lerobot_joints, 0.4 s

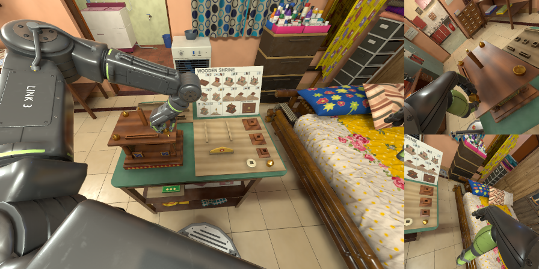R joints 104 73 -69 124 -101 101 -119, 410 -321 1182, 0 0 -100, 96 -26 0, 96, tips 15 -12 123, 21 106 124, 4 106 125, -13 107 122, -28 104 102. L joints 114 38 -124 109 97 -104 171, 407 275 1002, 0 2 -100, 30 -95 -2, 16, tips 15 -30 124, 24 -60 125, 6 -63 126, -10 -43 56, -22 -42 51. Torso joints 452. Base. Head 18 50. Camera 96 23 1417, 61 20 -77, 31 -95 0
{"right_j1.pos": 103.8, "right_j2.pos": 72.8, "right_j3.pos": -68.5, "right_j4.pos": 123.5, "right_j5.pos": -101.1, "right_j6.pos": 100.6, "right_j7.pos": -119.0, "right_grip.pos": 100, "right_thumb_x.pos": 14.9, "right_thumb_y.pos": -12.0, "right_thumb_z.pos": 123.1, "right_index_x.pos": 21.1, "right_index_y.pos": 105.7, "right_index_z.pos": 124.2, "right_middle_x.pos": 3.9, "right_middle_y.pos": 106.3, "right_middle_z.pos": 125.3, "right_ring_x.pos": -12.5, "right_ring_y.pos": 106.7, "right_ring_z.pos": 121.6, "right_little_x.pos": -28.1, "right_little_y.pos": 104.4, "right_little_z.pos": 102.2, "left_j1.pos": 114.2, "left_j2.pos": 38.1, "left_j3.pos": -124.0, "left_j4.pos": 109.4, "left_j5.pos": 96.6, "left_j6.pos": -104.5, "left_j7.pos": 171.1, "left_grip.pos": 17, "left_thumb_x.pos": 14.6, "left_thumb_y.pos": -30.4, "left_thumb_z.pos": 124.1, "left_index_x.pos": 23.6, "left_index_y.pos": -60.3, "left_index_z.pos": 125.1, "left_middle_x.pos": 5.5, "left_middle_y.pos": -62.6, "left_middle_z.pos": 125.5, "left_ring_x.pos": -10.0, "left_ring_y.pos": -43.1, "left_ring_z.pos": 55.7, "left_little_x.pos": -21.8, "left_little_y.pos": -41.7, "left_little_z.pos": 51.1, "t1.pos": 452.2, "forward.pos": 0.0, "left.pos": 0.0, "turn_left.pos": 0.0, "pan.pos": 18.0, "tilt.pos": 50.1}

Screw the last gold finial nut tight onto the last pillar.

{"right_j1.pos": 103.8, "right_j2.pos": 72.8, "right_j3.pos": -68.5, "right_j4.pos": 123.5, "right_j5.pos": -101.1, "right_j6.pos": 100.6, "right_j7.pos": -119.0, "right_grip.pos": 100, "right_thumb_x.pos": 14.9, "right_thumb_y.pos": -12.0, "right_thumb_z.pos": 123.1, "right_index_x.pos": 21.1, "right_index_y.pos": 105.6, "right_index_z.pos": 124.3, "right_middle_x.pos": 3.9, "right_middle_y.pos": 106.3, "right_middle_z.pos": 125.3, "right_ring_x.pos": -12.6, "right_ring_y.pos": 106.7, "right_ring_z.pos": 121.6, "right_little_x.pos": -28.2, "right_little_y.pos": 104.3, "right_little_z.pos": 102.2, "left_j1.pos": 112.1, "left_j2.pos": 37.8, "left_j3.pos": -124.1, "left_j4.pos": 109.2, "left_j5.pos": 95.4, "left_j6.pos": -102.6, "left_j7.pos": 172.0, "left_grip.pos": 1, "left_thumb_x.pos": 16.1, "left_thumb_y.pos": -50.3, "left_thumb_z.pos": 117.0, "left_index_x.pos": 22.0, "left_index_y.pos": -51.4, "left_index_z.pos": 122.0, "left_middle_x.pos": 5.4, "left_middle_y.pos": -50.6, "left_middle_z.pos": 120.5, "left_ring_x.pos": -10.1, "left_ring_y.pos": -43.4, "left_ring_z.pos": 55.4, "left_little_x.pos": -21.4, "left_little_y.pos": -41.7, "left_little_z.pos": 51.2, "t1.pos": 452.2, "forward.pos": 0.0, "left.pos": -0.1, "turn_left.pos": 0.0, "pan.pos": 18.0, "tilt.pos": 50.0}
